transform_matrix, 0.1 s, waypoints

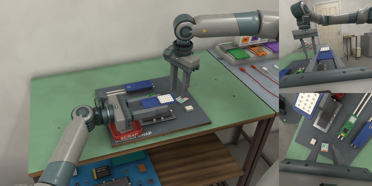R 611 -306 66, 0 1 -100, 100 -1 0, 45. L 560 -165 111, -38 -93 0, -93 38 0, 47. Base. Camera 61 319 671, 63 -50 -60, -63 -78 -1
right matrix: 0.010 1.000 -0.004 0.611 1.000 -0.010 0.008 -0.306 0.008 -0.004 -1.000 0.066; gripper: 0.045
left matrix: 0.002 -0.926 -0.377 0.560 -0.001 0.377 -0.926 -0.165 1.000 0.002 -0.001 0.111; gripper: 0.047
base: 0.000 0.000 0.000

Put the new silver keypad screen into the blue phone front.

right matrix: -0.015 1.000 -0.004 0.610 1.000 0.015 -0.003 -0.331 -0.003 -0.004 -1.000 0.056
left matrix: -0.001 -0.928 -0.371 0.570 -0.001 0.371 -0.928 -0.178 1.000 -0.001 -0.002 0.111; gripper: 0.037
